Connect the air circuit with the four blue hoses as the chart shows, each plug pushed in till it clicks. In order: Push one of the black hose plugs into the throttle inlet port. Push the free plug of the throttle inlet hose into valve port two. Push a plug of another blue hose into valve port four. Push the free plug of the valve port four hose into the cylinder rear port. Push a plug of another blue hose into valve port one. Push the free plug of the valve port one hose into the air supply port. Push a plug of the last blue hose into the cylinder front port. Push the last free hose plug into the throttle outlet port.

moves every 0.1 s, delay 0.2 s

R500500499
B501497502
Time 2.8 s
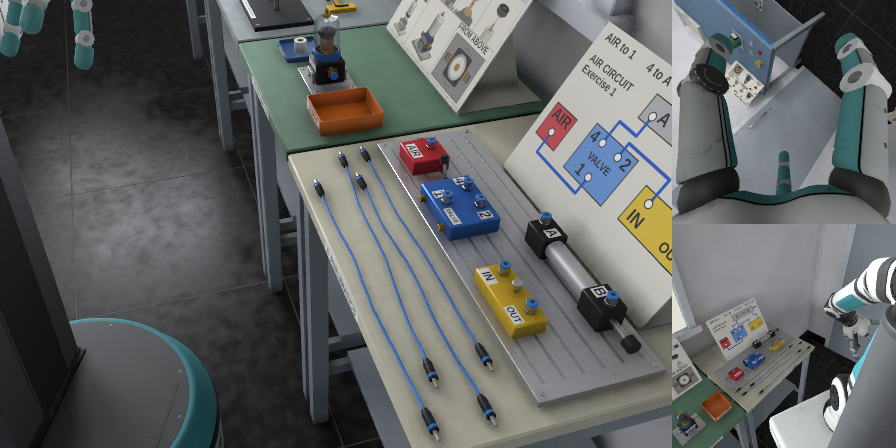C540 R416576412474571435596512476158t500410647i585472647m553573647r447573647l415472647e361473494

B504490508
B509479516
B513469524
B517460531
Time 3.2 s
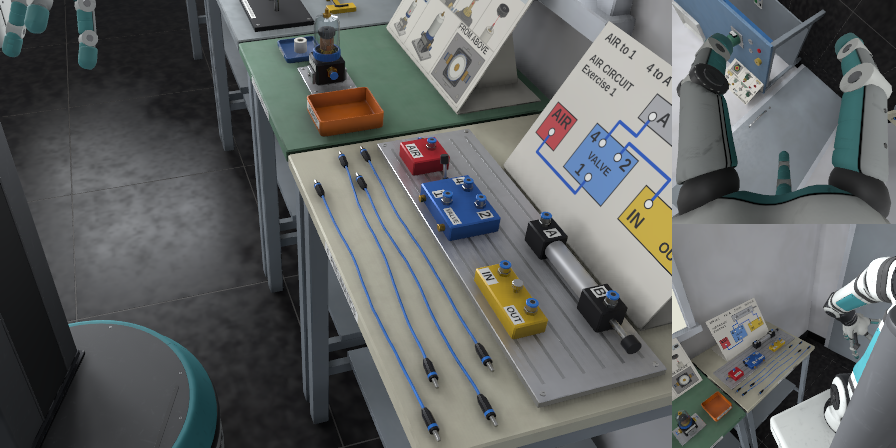C540 R418576411476571434597512477158t500410647i585472647m553573647r447573647l415472647e362473493

B521453536
B524447541
B526443544
R501500500 B527441546
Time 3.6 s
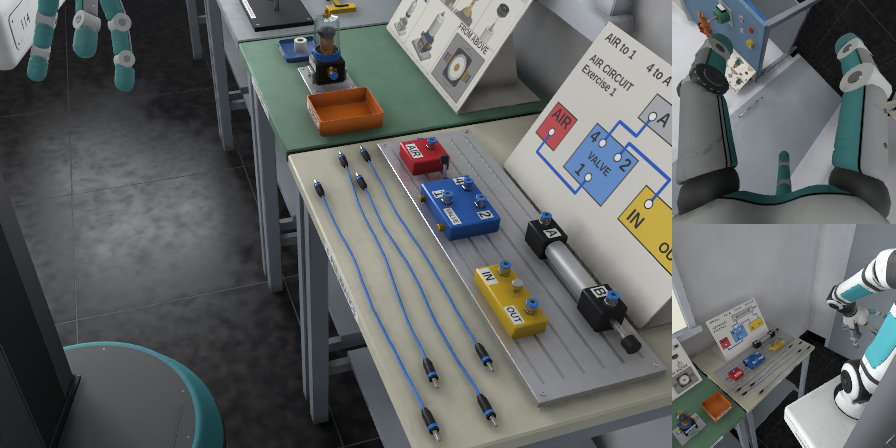C540 R432576397482571432598512487158t500410647i585472647m553573647r447573647l415472647e367473476

B527441547
B526442546
B524445543
B522450539
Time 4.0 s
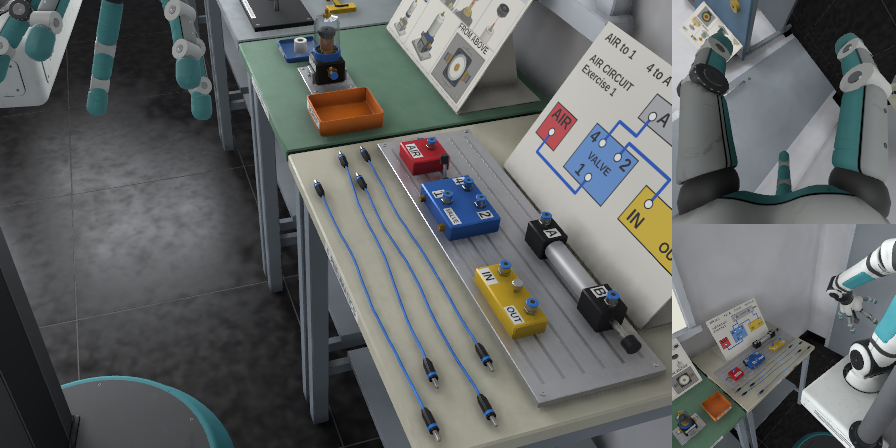C540 R454576382492571430599512501158t500410647i585472647m553573647r447573647l415472647e378473451

B519457534
B515465528
B511474520
B507484512
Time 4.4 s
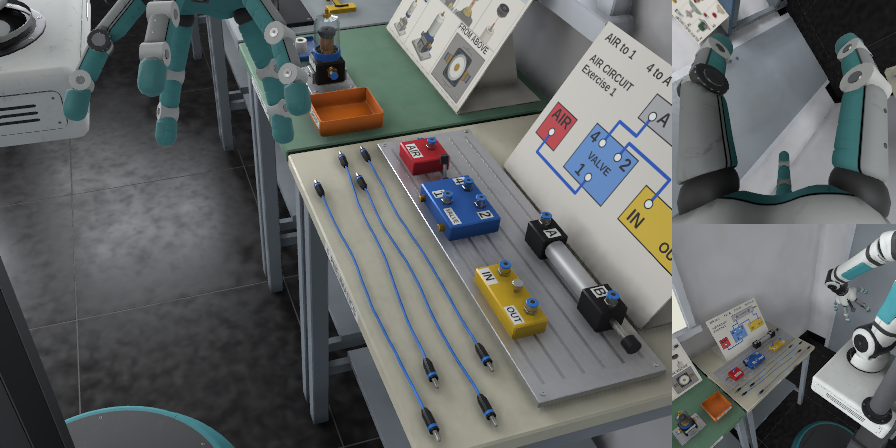C540 R473577371500571430598513512158t500410647i585472647m553573647r447573647l415472647e390473430

hold
hold
R499500503500499501500 B500500500
R507509507501495505500t500504500i496501500m498497500r502497500l504501500
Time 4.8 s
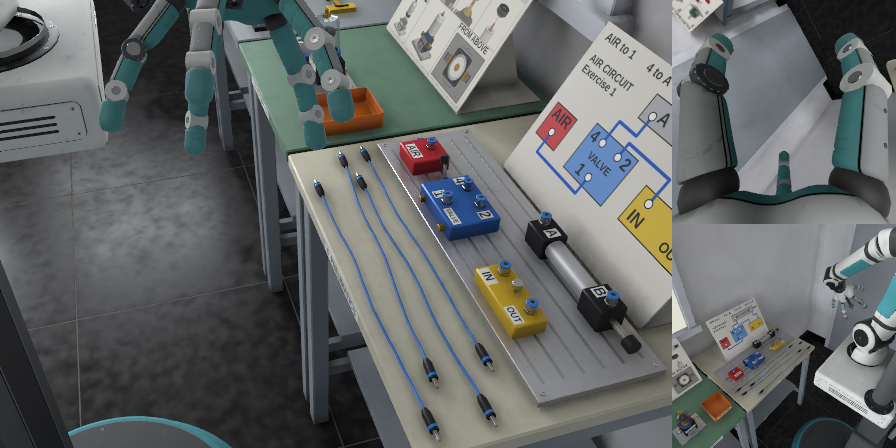C540 R479577369502571430598513515158t500410647i585472647m553573647r447573647l415472647e395473424

R515518512501490509500t500507500i493502500m496494500r504494500l507502500
R519523515501487512500t500510500i491503500m494492500r506492500l509503500
R519523518502487513500t500510500i491503500m494492500r506492500l509503500
R519524519502487512500t500508500i490503500m494492500r506492500l510503500
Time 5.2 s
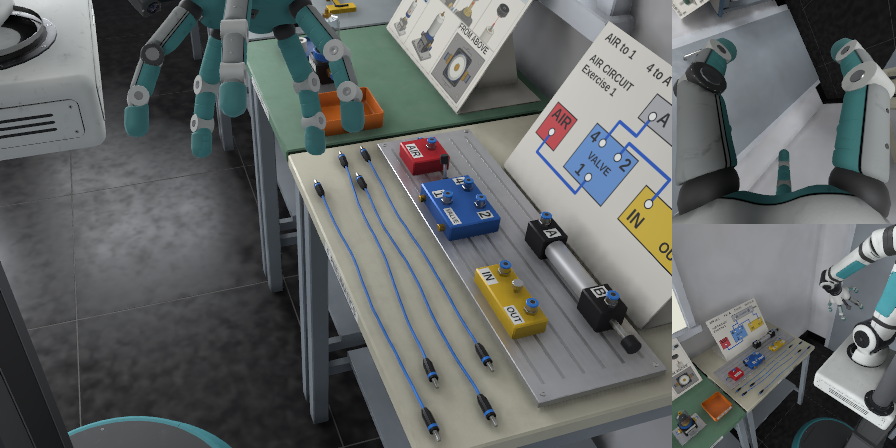C540 R482582374502572431594522525152t500416647i580474647m549568647r451568647l420474647e401472423

R519525519502486512500t500506500i490503500m494492500r506492500l510503500
R520525519502486512500t500505500i490504500m494491500r506491500l510504500
R521526520502487512500t500506500i490504500m494491500r506491500l510504500
R521527521501486512500t500507500i490504500m494491500r506491500l510504500
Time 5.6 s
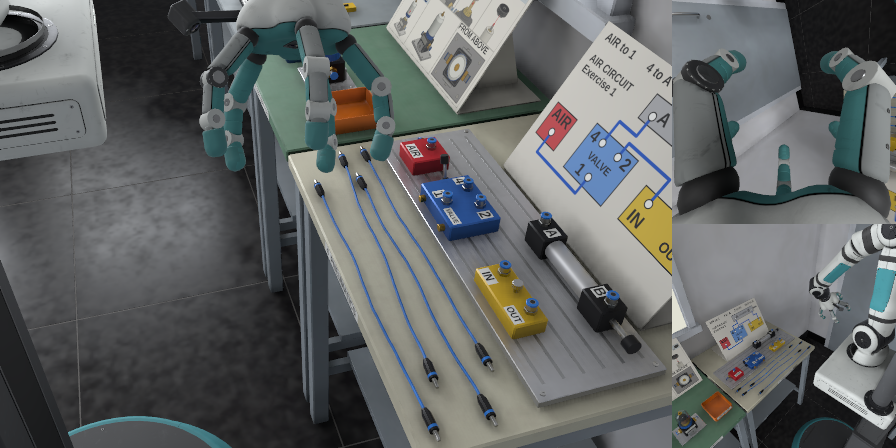C540 R491593382502574433581538544128t500427647i567478647m542558647r458558647l433478647e418472422

R522528522501486511500t500508500i489503500m493491500r507491500l511503500
R522529523502486511500t500508500i489503500m493491500r507491500l511503500
R523530524502485511500t500508500i489503500m493491500r507491500l511503500
R524531525502485510500t500508500i489504500m493491500r507491500l511504500
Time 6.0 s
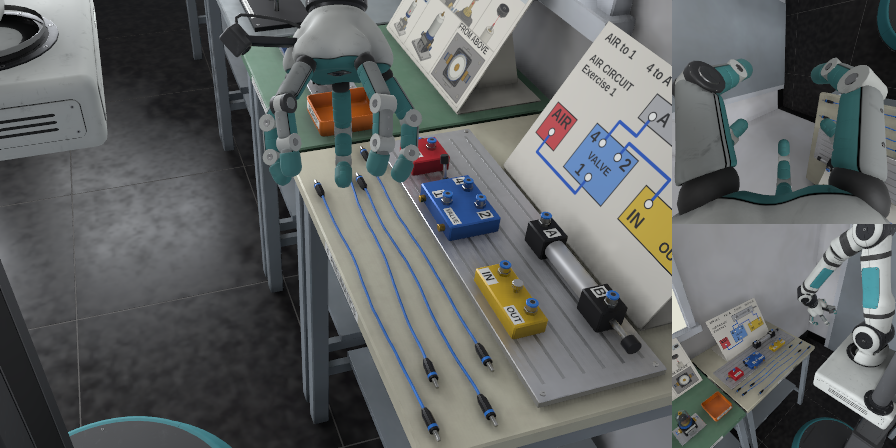C540 R501605392502575434562551560104t500436647i555482647m534547647r466547647l445482647e436476425

R525532525502485510500t500508500i489504500m493491500r507491500l511504500
R525533525502485510500t500509500i489504500m493491500r507491500l511504500
R526534526501485509500t500510500i489503500m493490500r507490500l511503500
R526533526501486508500t500511500i489503500m493490500r507490500l511503500
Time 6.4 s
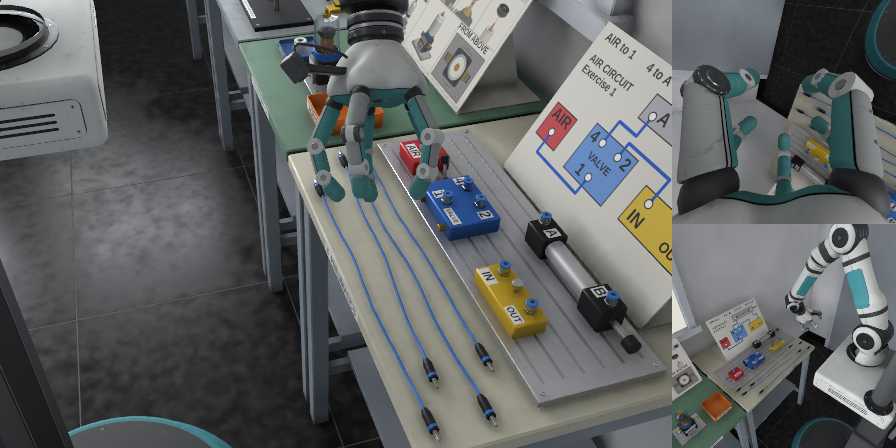C540 R512619403504577436538558572079t500446647i542487647m526536647r474536647l458487647e453484431

R525533526502486507500t500511499i494502499l506502499
R525533526503486506500t500511499i494502499m496495499r503495499l506502499
R526533526502486506500t500511500i495502500m497496500r502496500l505502500
R526534526502486506500t500511500
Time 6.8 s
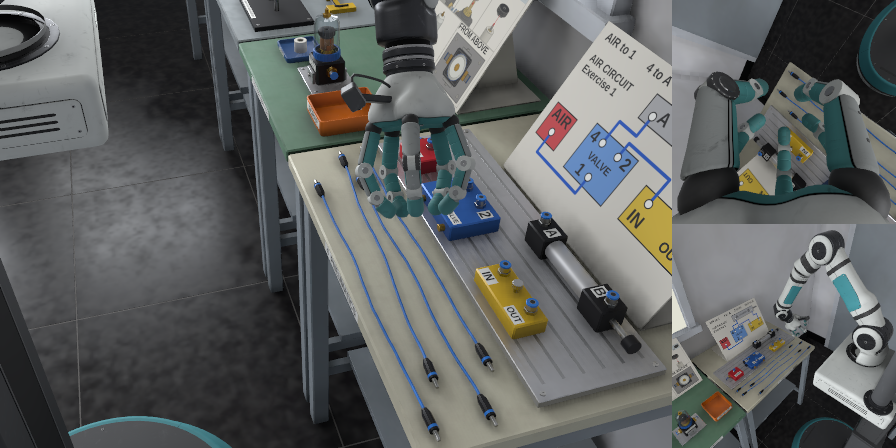C540 R524635415507579439514560579053t500459647i531490647m518526647r482526647l469490647e468496439

R526534526502486505500t500507497i488504495m492489495r508489495l512504495
R526533526502487504500t500501500i499500500m500499500r501499500l501500500
R525533526502487504500t500501501
R525532525503487503500t500509497i490503495m494492495r506492495l510503495
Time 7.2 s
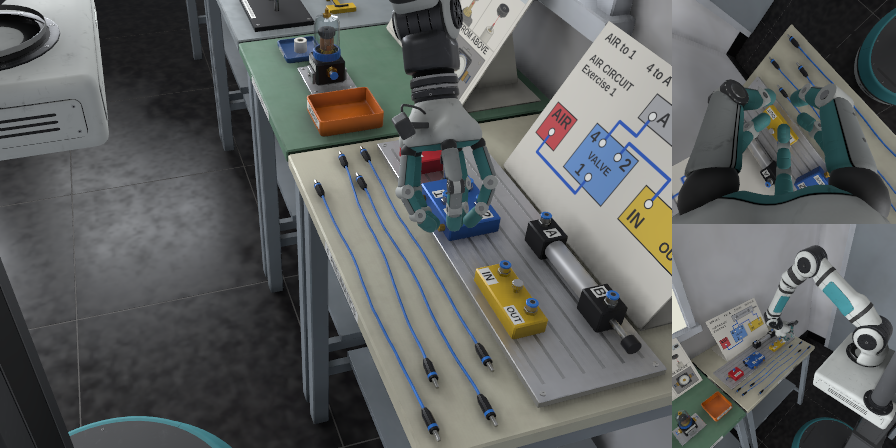C540 R536650428512581442492559581033t500471645i522493645m513518645r486518645l478493645e478510446

R524531524503488502500t500500501i502499501m502502501r499502501l498499501
R520526520502490502500t500499501r498504501
R514519515501492501500m505507503
R508509507501495500500
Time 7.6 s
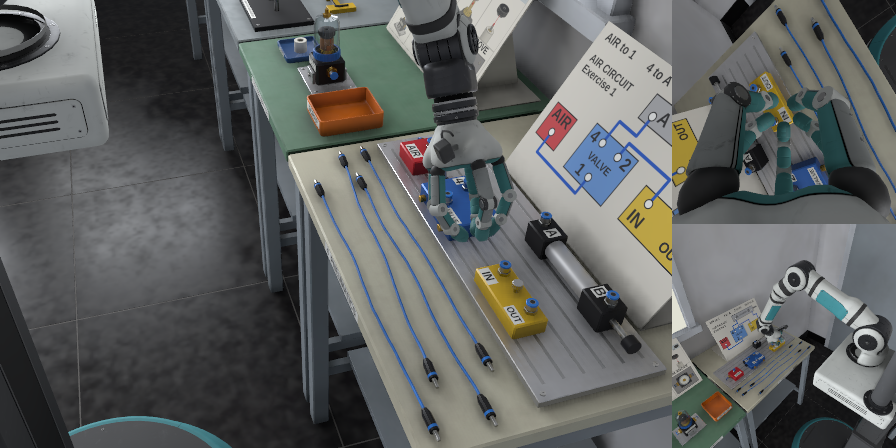C540 R547665439517583447474555579030t500474646i521493645m513518645r487518645l479493645e484525451

R502502501
Ri501500500l499500500
hold
hold
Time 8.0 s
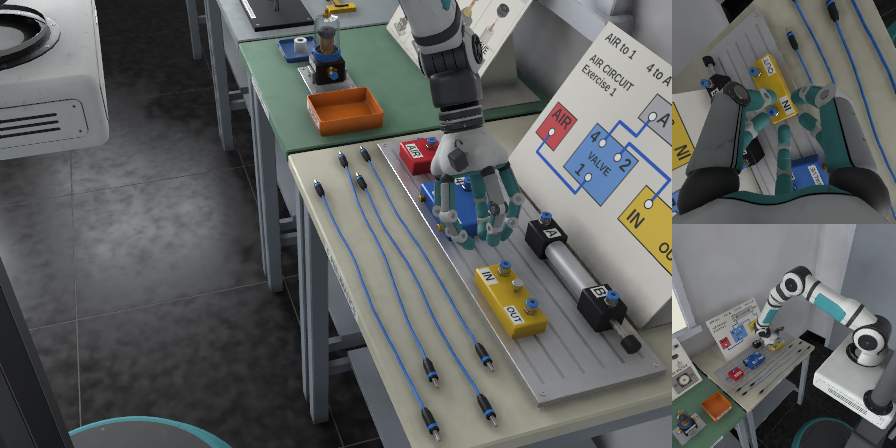C540 R550668442520584449469555578039t500472647i526491647m517523647r484523646l474491647e486531453

hold
R499498499
R499498498
hold
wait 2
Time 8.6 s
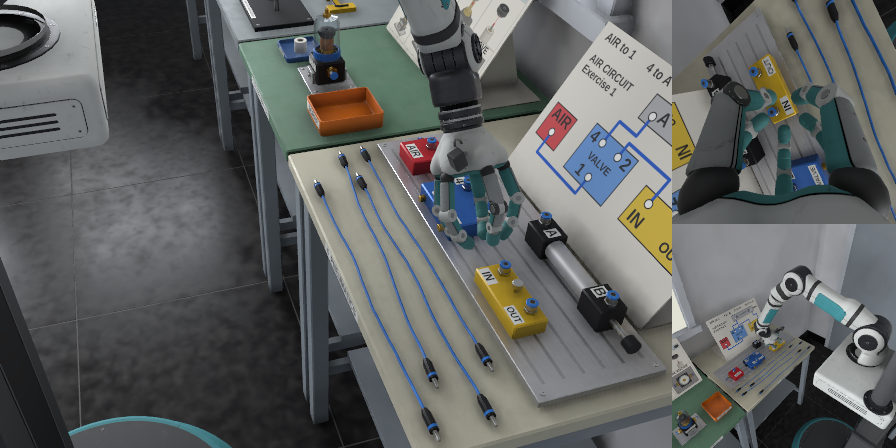C540 R550668442520584449469555578040t500472647i527491647m517523647r484523646l473491647e486530453

R498505484
R496511468499500500500
R495516457
R496517454
R495517452
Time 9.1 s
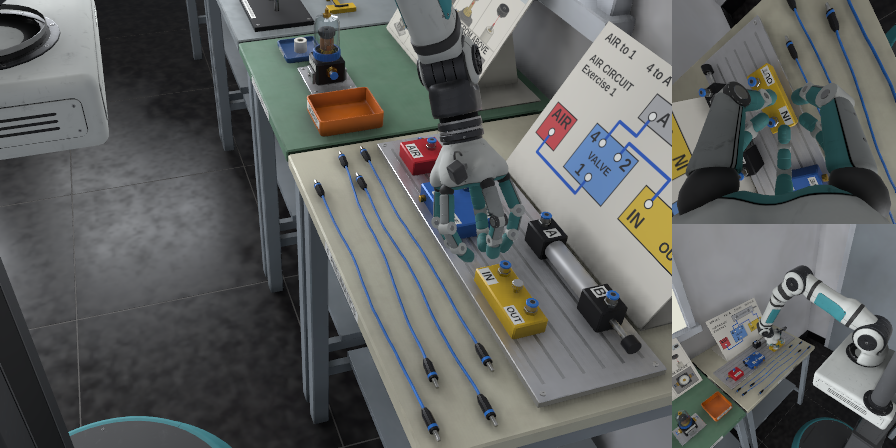C540 R550671435520583449469555577040t500472647i527491647m517523647r484523646l473491647e487531450

R495516455
R496513463501500500500
R497509472
R498505485501500499500
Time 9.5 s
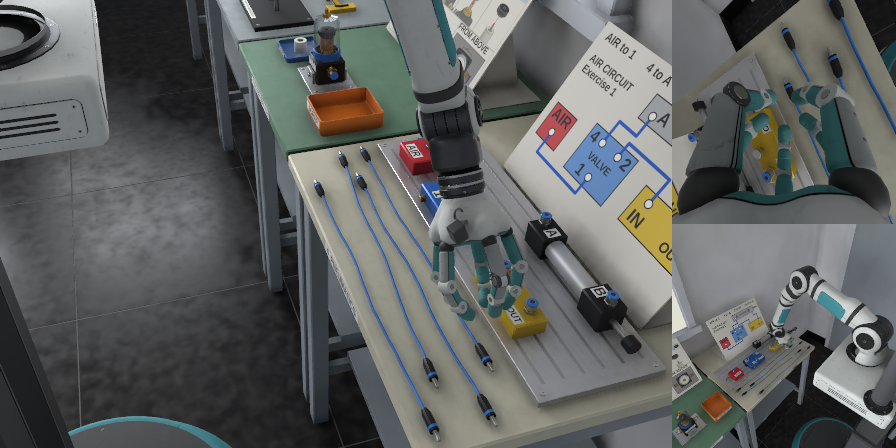C540 R548679415520583449469555577040t500472647i527491647m517523647r484523646l473491647e492535439

R499501495
hold
R499499500
hold
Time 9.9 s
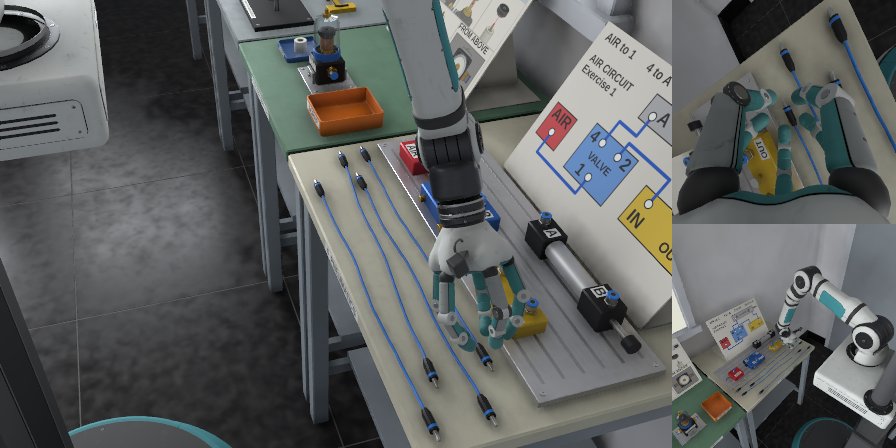C540 R547681408520584450469554578040t500472647i527491647m517523647r484523646l473491647e493536434

hold
R503508502496500499500
R506517503493500498500
R505518503494500498500
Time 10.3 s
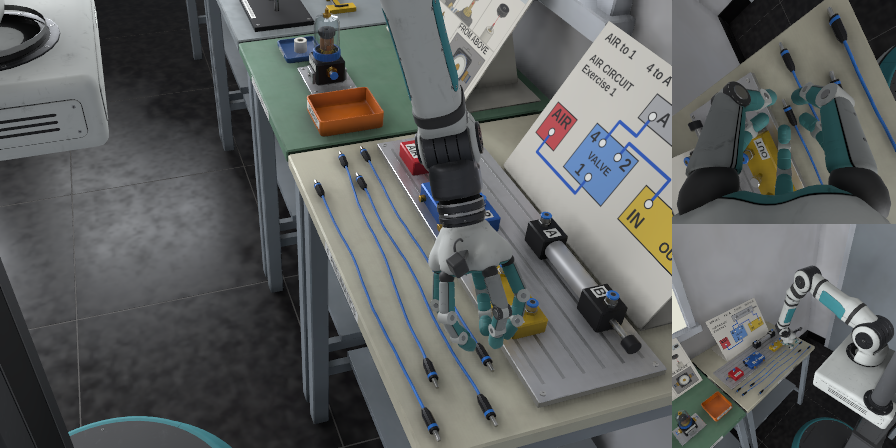C540 R548682408520584449470555578040t500472647i527491647m517523647r484523646l473491647e493536434

R502514501496500498500
R499507499
hold
R500500500r498500501
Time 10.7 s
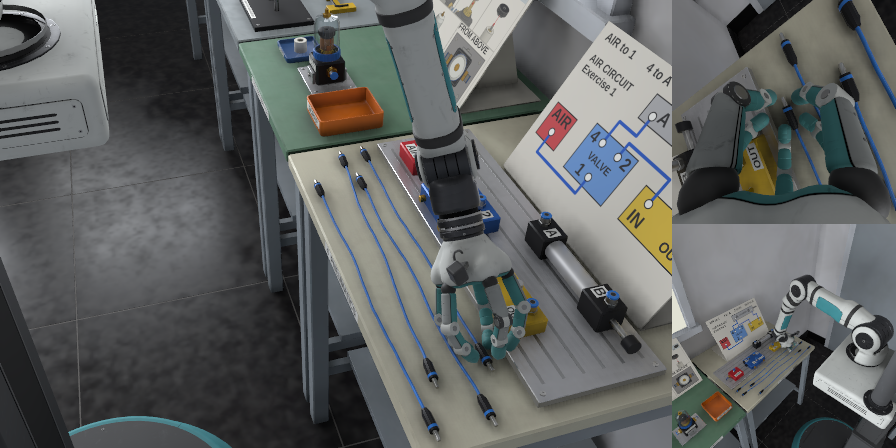C540 R549689409522579442471562573039t500472647i527491647m517523647r485522646l473491647e494546438

Rr497500501
Rt500502500i498501500m499499500r498499501l502501500
R499501500t500505500i495502500m497496500r501497501l505502500
R499502500t500505500m497496500r502496500
R499502500t500505500i495502500m497496500r502495500l505502500
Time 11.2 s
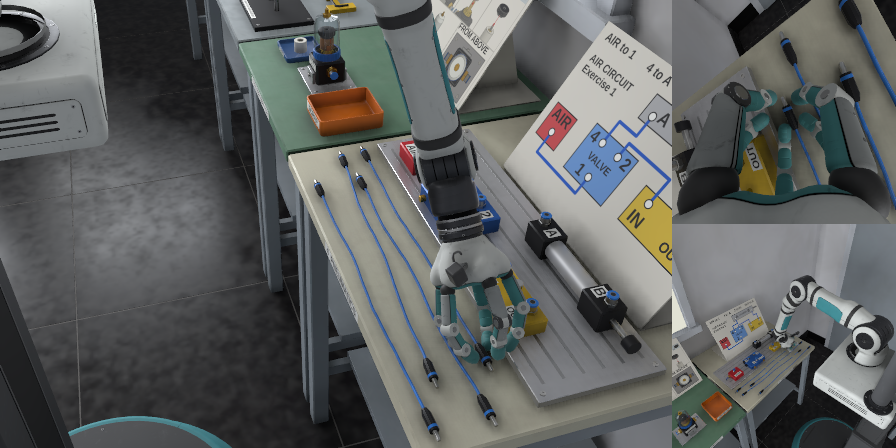C540 R549689409522579443471562573037t500473647i526492647m516522647r486521646l474492647e495547438

R499502500t500505500i495502500m497496500r503496500l505502500
Rt500501499i498501499m498500499r501499499l502501499
Rt500501498i496501497m497498498r503498498l504501497
hold
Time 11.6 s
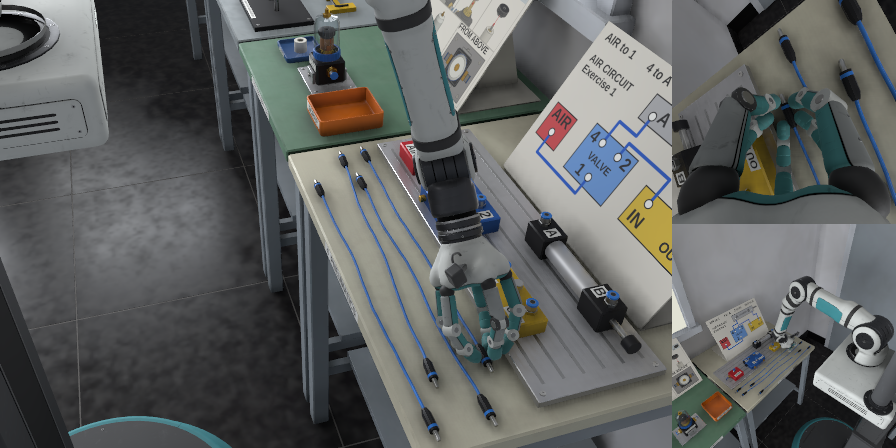C540 R549690409522579443471562573024t500480647i520494647m514516646r487516647l480493647e495547438

Ri498500499r502499499
Rr502499499
hold
hold
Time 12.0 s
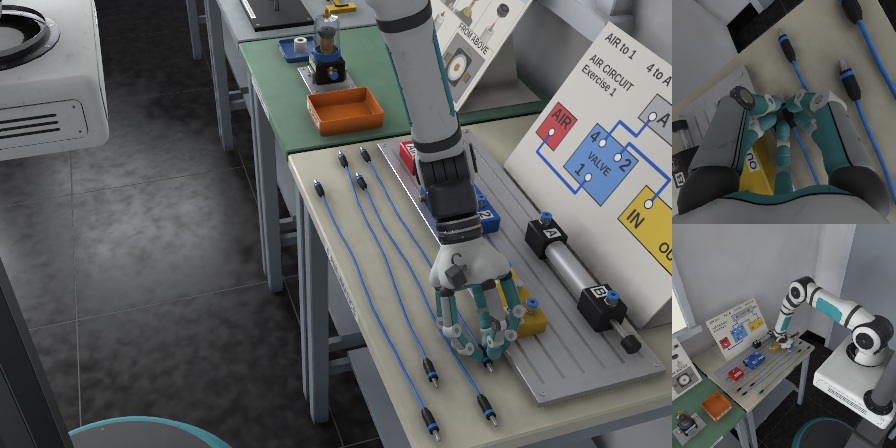C540 R549690409522579442471562573023t500480645i517494644m513515645r487515646l483494644e495548438

hold
hold
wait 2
R499492500501500497500
R500484500502500493500
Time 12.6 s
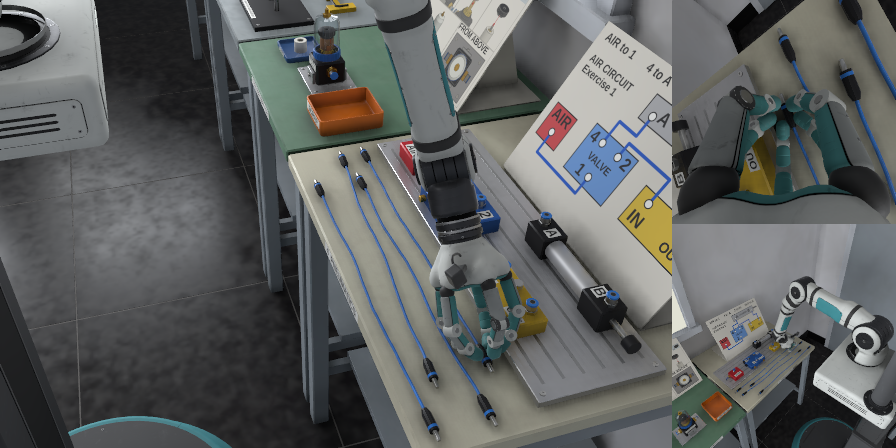C540 R549690409522579442471562573023t500480645i517494645m513515645r488515645l483494644e495548438

R500484500503500489500
R499488500504500485500
R499489501505500483500
R499490503505500482500
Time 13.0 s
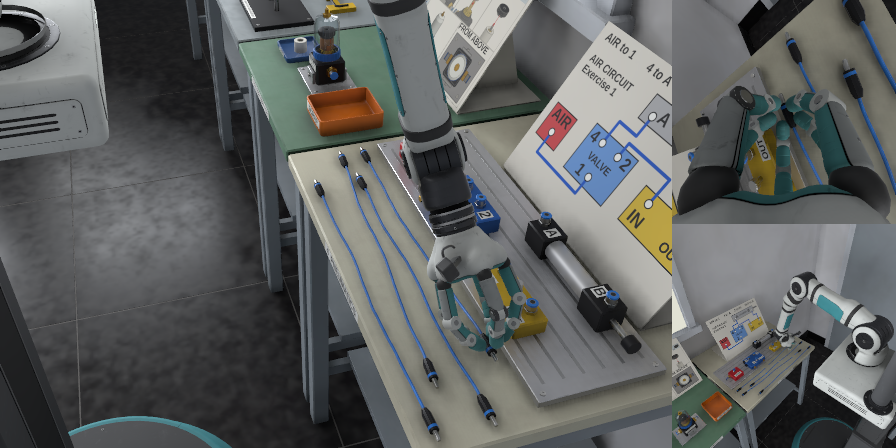C540 R550685410532577445479562575023t500480645i517494645m513515645r487515645l483494644e494542438

R500491504505501482500
R501492505505500482500
R503493506504500482500
R503496508504500483500
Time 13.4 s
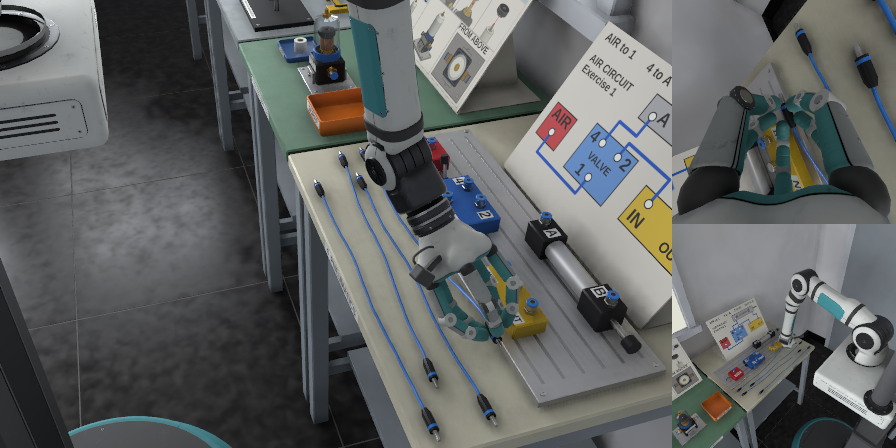C540 R551681411552570450496560580023t500480645i517494645m513515645r487515645l483494644e493538438

R503499508505500483500
R504501508505500483500
R505505506503500489500
R506507504m498500499
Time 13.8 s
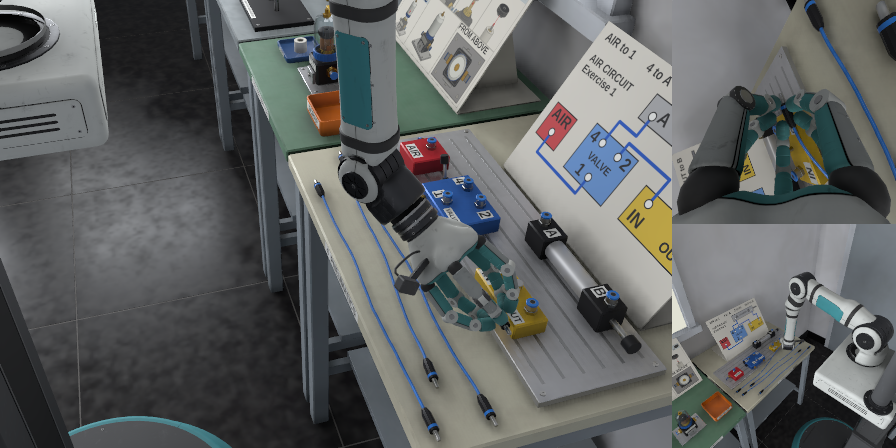C540 R553679415568557454511554584023t500480645i517494645m513515645r487515645l483494644e493542440

R505506502t500499501i501500501m498501500r501501500l499500501
R504505501t500498502i503499502m499502501r500503501l496499502
R503504501t500497501i505499501m500503501r499504501l495499502
R503504501t500498501i504499501
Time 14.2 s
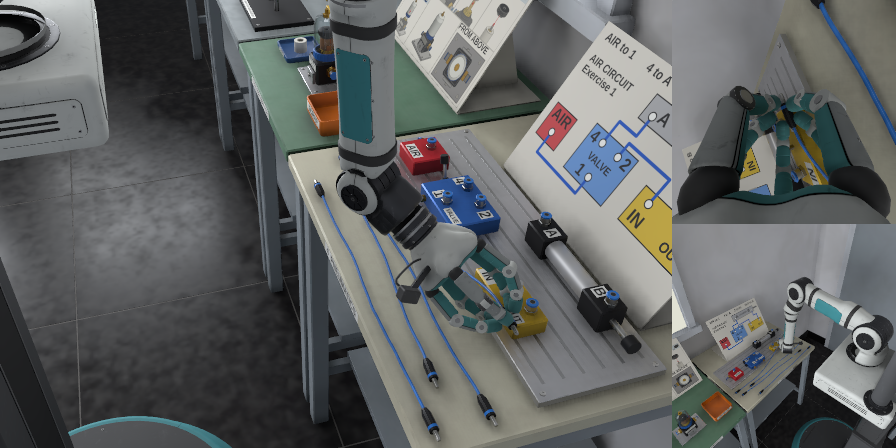C540 R555682417572554455514552584024t500480645i518494645m513516645r487515645l483494645e494548441

Rm500502501r500503501
hold
Rm500503501
hold
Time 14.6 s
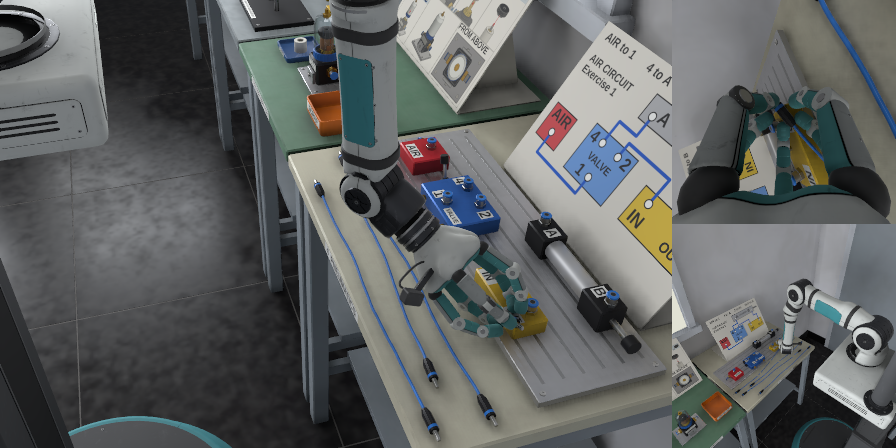C540 R556683418572554455514552584028t500477647i521493646m514517646r486517646l479493646e494550442

Rm500503501
Rm499503501
hold
R500500499501499500500t500502500i499500500m498501500r501501500l501500500
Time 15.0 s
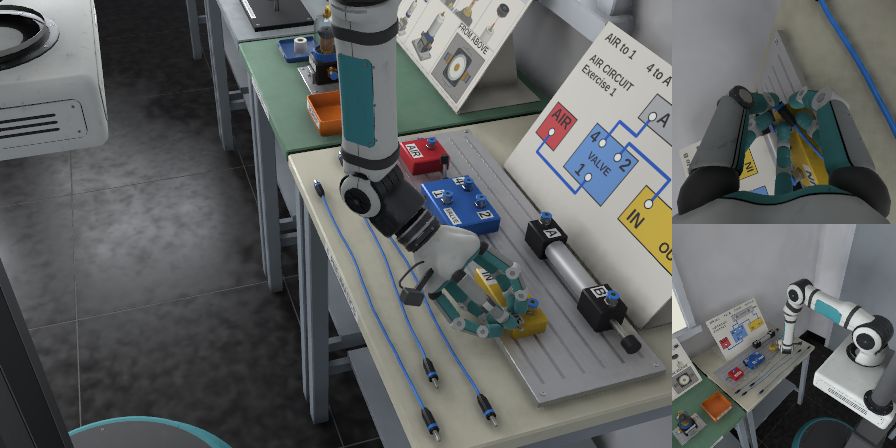C540 R556683418572554455514552584029t500477647i522493646m514518646r486518646l478493646e494550442

Rt500505500i496501500m496497500r503497500l504501500
Rt500505500m496497500
Rt500505500i495502500m496497500r504497500l504501500
Rt500505498i494502498m494495497r505496498l505502498
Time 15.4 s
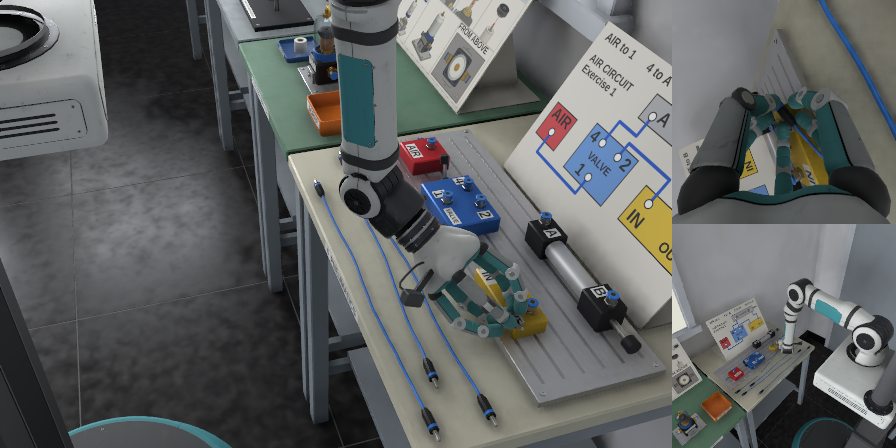C540 R556684418572554456513551585025t500480647i520494647m514516647r486516647l480494646e494549441

Rt500517490i477508485m483480484r516481485l523507486
Rt500527481i465511471m475470470r523471471l535511472
Rt500526480i467511470m476471468r523471468l533511470
Rt500520486i475509479m481478477r519477477l527509478
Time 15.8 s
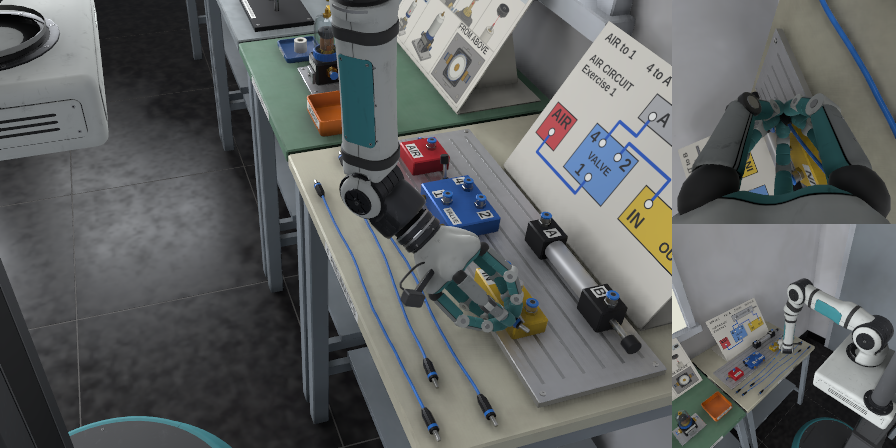C540 R557684418572554456513551585009t500488644i510496643m510509644r491510644l488496643e494549441

R499500500t500522484i472510475m479475473r521475473l530510474
Rt500524481i469511471m477473469r523472468l533511469
Rt500526479i467511468m476472466r524471465l534512467
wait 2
R497493500500503502500
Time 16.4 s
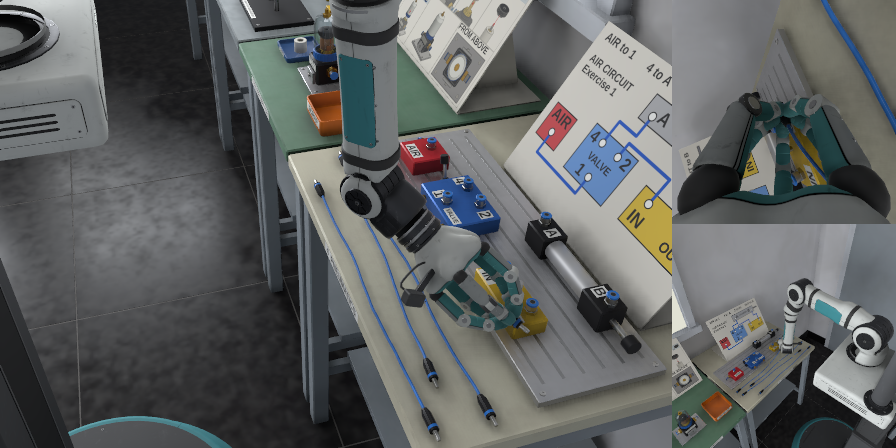C540 R557683417572554456513551585007t500490643i509496642m509508643r491509644l489496643e494549441

R495486499498506504500
R496483499497511506500
R497485499498515507500t500522483i471510473m478474471r522473470l531511472
R498486500501516507500t500522482i468510469m474473466r526471464l530512470
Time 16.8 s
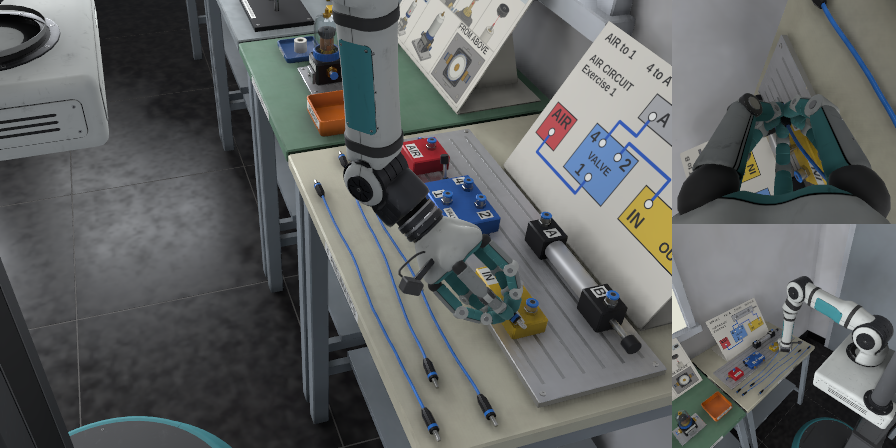C540 R555680417567556451516554583006t500492642i509497642m509508643r491509644l491496642e493546443

R498487500504517508500
R499487501506517507500
R499488502508516506500m474472465
R499489502509515506500t500523481i467510468m475471465r525471465l532510469
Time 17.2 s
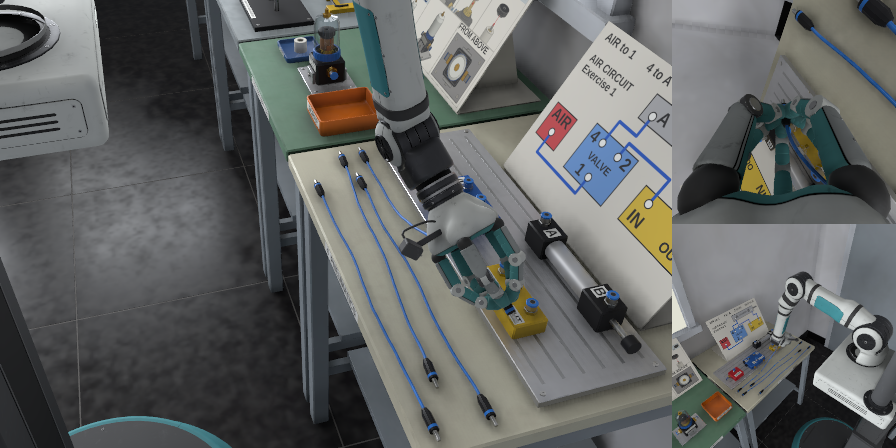C540 R554674417547564439530554579006t500492642i509498642m510508644r490509644l491497642e491540446

R499489503511514506500
R499490503512513505500
R500490503513513504500
R500491503514512504500t500522482i469510470m476472467r524472467l531510471
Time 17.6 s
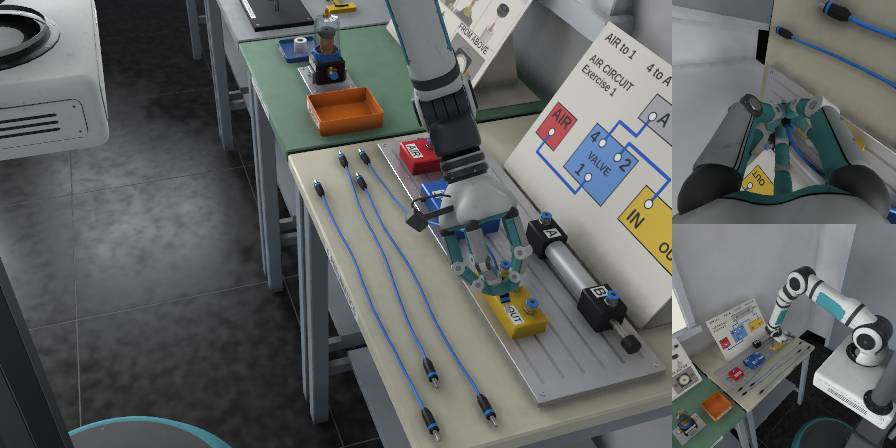C540 R553670419527576441543545578006t500492642i509498642m510508644r490509644l491497642e490534444

R501491504514511503500
R500493504514511503500t500523481i467510468m475471465r525471465l532510469
R500493505515511502500t500520484i470509473m477473470r523473470l530510473
R500494505516511501500t500523481i467510468m475471465r525471465l532511469
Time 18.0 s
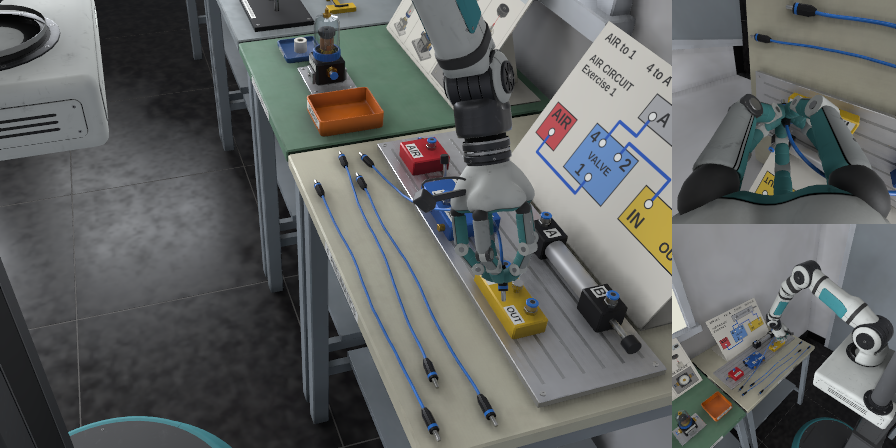C540 R553667422514588454555532577006t500492642i509498642m510508644r490509644l491497642e489528440

R501494506516510500500
R501495506516510500500
R501496507516510499500
R501496507516510498500
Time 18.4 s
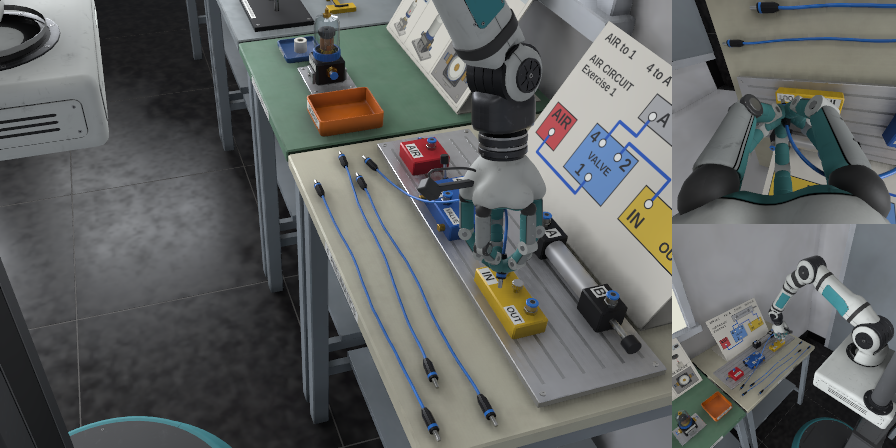C540 R554665425507596474567515573006t500492642i509498642m510508644r490509644l491497642e488524434

R501497507515510498500
R501497508515510497500
R501498508515511497500t500520484i470509473m477473470r523473470l530510473
R501498509515511496500t500523481i467510468m475471465r525471465l532510468
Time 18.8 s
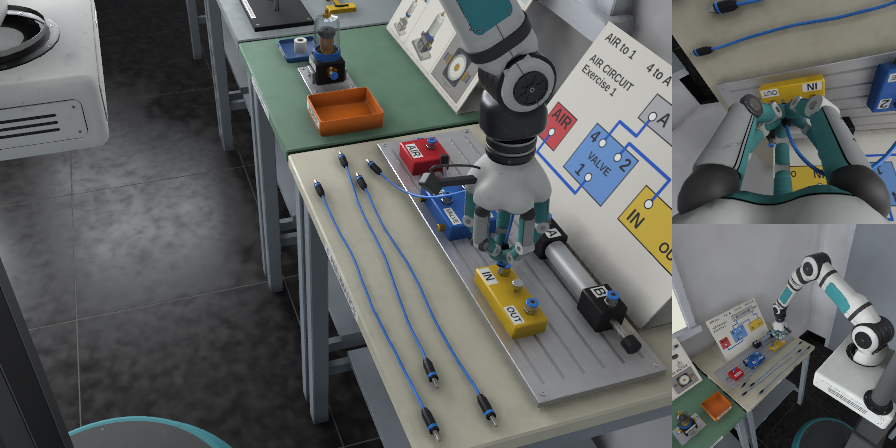C540 R555664429508600495578497563006t500492642i509498642m510508644r490509644l491497642e488521428

R501499510514511495500
R501499511513512494500
R502500512512513494500t500522483i469510471m476472468r524472468l531510471
R503503512510514494500t500517488i474508479m479477476r521477476l525508479
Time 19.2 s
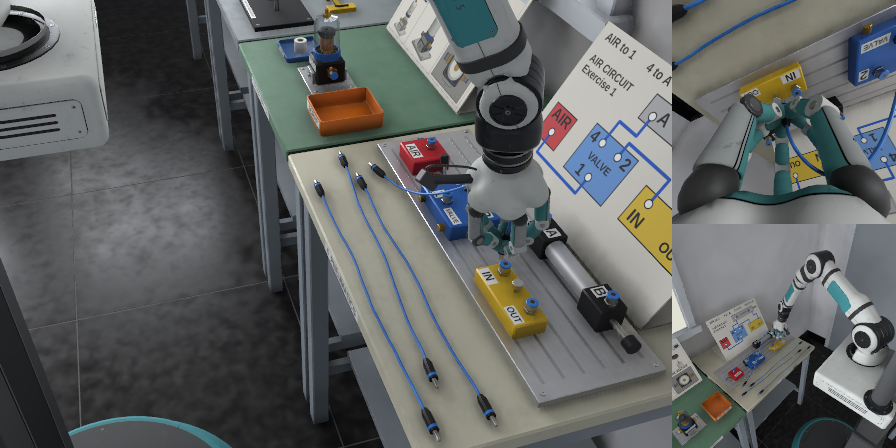C540 R556664434515598514586480547006t500492642i509498642m510508644r490508644l491497642e487520424

R504505512508514494500t500520484i471509473m477474470r523474470l529509473
R504509509506514494500t500523481i467510468m475471465r525471465l532511469
R504512506503514495500t500521484i470509473m477473470r523473470l530510473
R502509504502510497500t500518487i474508478m479476475r521476475l526509478
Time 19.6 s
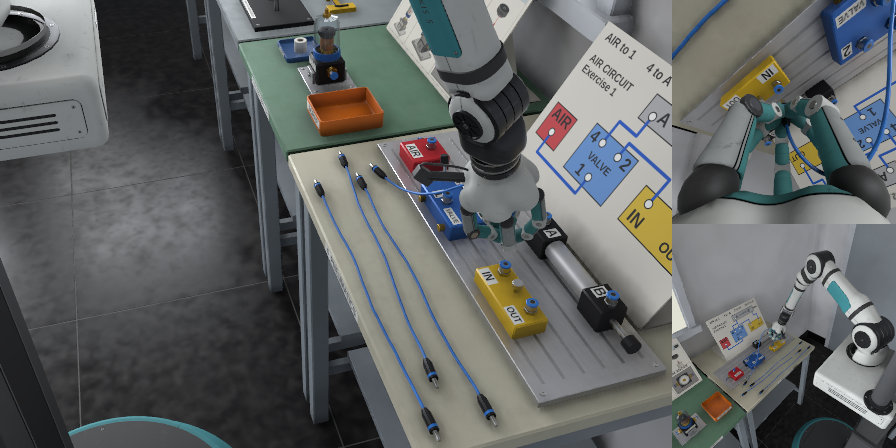C540 R558665440528593522591467525007t500492642i509497642m510508644r490509644l491497642e487520424

R501503502501504499500t500515489i477507482m481479479r519479479l523508482
Ri476507481
Rt500516489m481478478l524508481
hold
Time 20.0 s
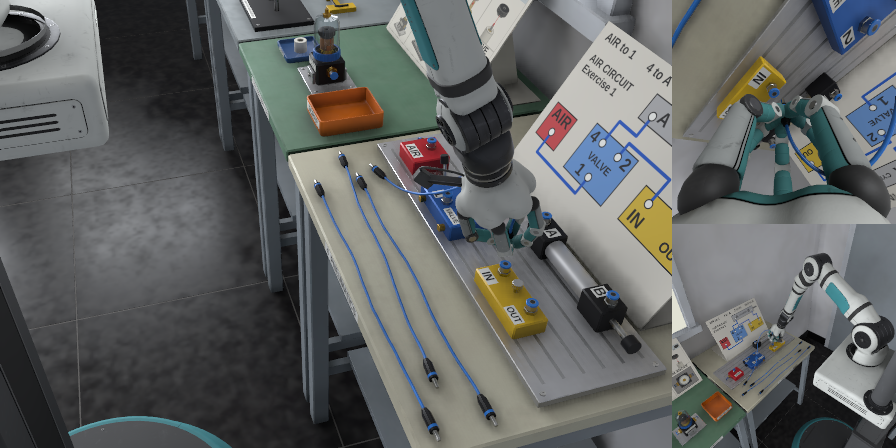C540 R560669441533592521592464513007t500492642i509498642m510508644r490509644l490497642e488522426

hold
hold
R498499500498500502500
R498499500496500504500
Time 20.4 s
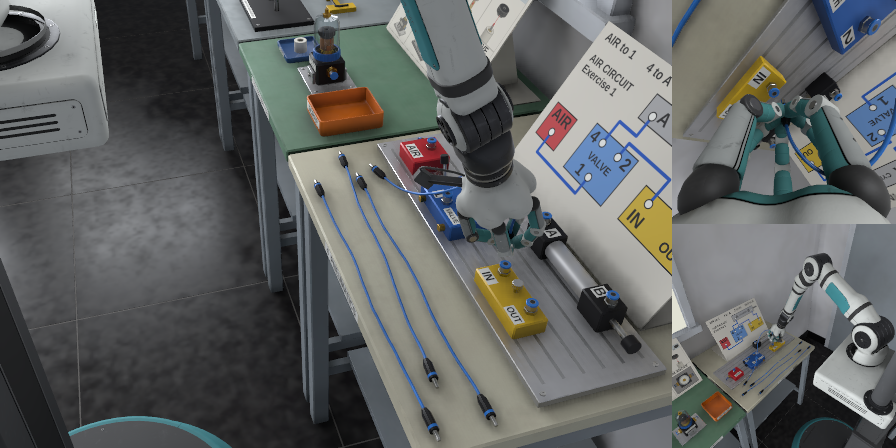C540 R560669441533592521592464513007t500491643i509497642m510508644r490509644l490497642e488523426

R499499501495500504500
R499499501495500504500
R499499500495500504500
R499500500494500505500
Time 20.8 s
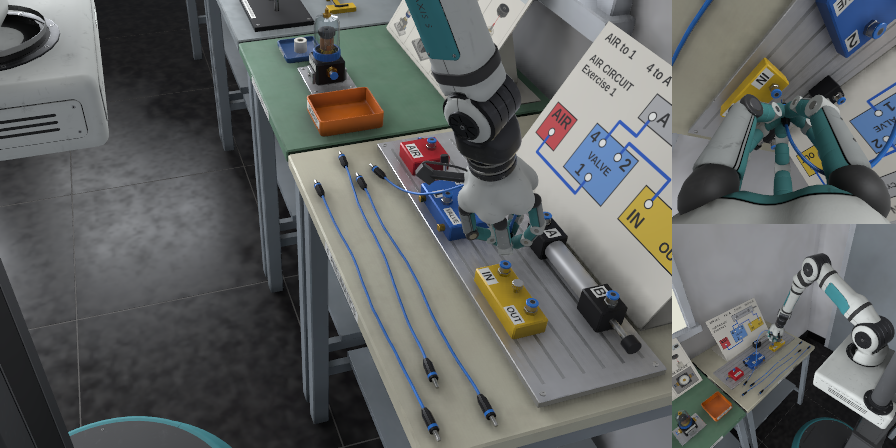C540 R559669441529595515594469515007t500492643i509498642m510508644r490509644l490497642e488523427

R499500500493500506500
R500499499493500506500
R500499499495501503500
R499499499
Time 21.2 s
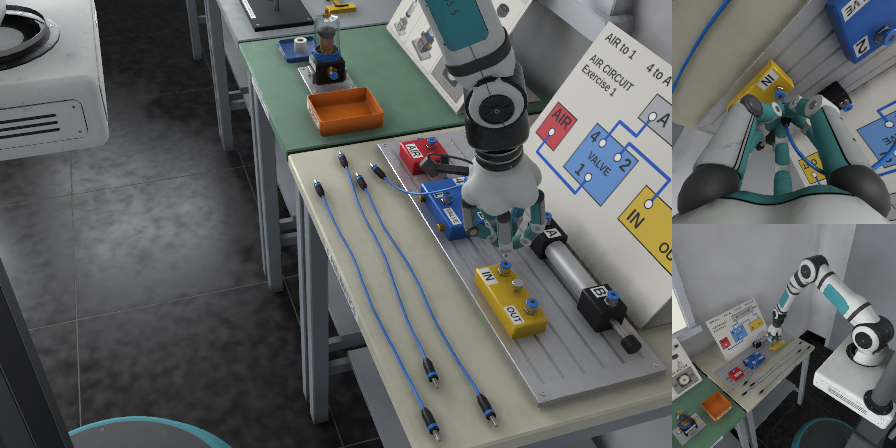C540 R559669441521598507596478518007t500491643i509497642m510508644r490509644l490497643e489524431

hold
hold
R499503499
R499507500
R500506499
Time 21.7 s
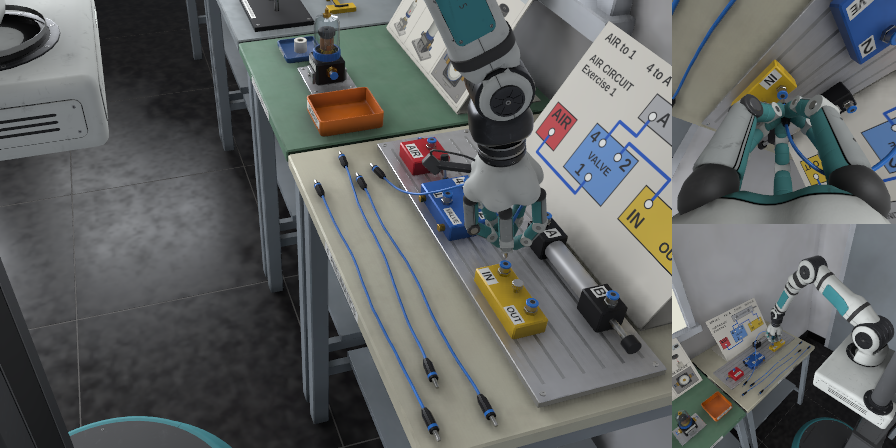C540 R559669441519598503596481518007t500491643i509497642m510508644r490509644l490497643e489524432

R500503499
R501501499
R502501499
R501501499
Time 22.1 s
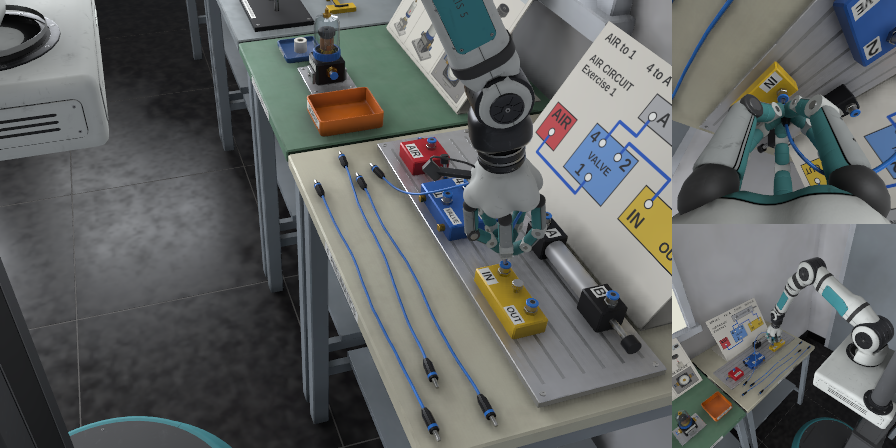C540 R559672441519598503596481518007t500491643i509497642m510508644r490509644l490497643e490526432

R499501499
hold
hold
hold
